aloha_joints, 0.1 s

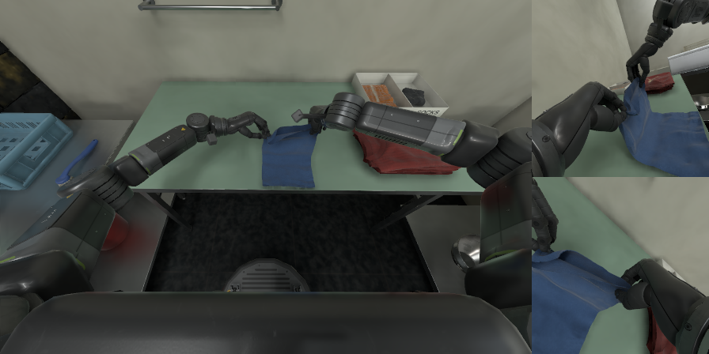R joints 83 44 -88 105 40 -67 69, 563 -163 137, 14 -1 -99, 99 3 14, 0, tips 15 47 121, 20 58 126, 4 55 125, -13 50 122, -28 53 109. L joints 60 30 -68 70 -37 39 114, 560 5 121, -2 -72 -70, -46 62 -63, 0, tips 16 -47 122, 21 -59 126, 4 -53 124, -13 -51 121, -27 -53 110. Torso joints 296. Base. Head 0 54. Camera 84 0 574, 55 0 -83, 0 -100 0
[1.042, 0.531, -1.179, 1.217, -0.641, 0.687, 1.989, 0.00, 0.016, -0.047, 0.122, 0.021, -0.059, 0.126, 0.004, -0.053, 0.124, -0.013, -0.051, 0.121, -0.027, -0.053, 0.110, 1.445, 0.762, -1.544, 1.831, 0.698, -1.171, 1.212, 0.00, 0.015, 0.047, 0.121, 0.020, 0.058, 0.126, 0.004, 0.055, 0.125, -0.013, 0.050, 0.122, -0.028, 0.053, 0.109, 0.296, 0.000, 0.000, 0.000, 0.001, 0.948]

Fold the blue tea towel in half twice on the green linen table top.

[1.039, 0.546, -1.188, 1.242, -0.659, 0.737, 1.946, 0.00, 0.019, -0.067, 0.111, 0.020, -0.042, 0.119, 0.004, -0.047, 0.121, -0.013, -0.052, 0.121, -0.027, -0.054, 0.110, 1.399, 0.815, -1.558, 1.962, 0.548, -1.194, 1.318, 0.00, 0.019, 0.066, 0.111, 0.020, 0.041, 0.119, 0.004, 0.048, 0.121, -0.013, 0.050, 0.122, -0.028, 0.053, 0.109, 0.296, 0.000, 0.000, 0.000, -0.001, 0.948]
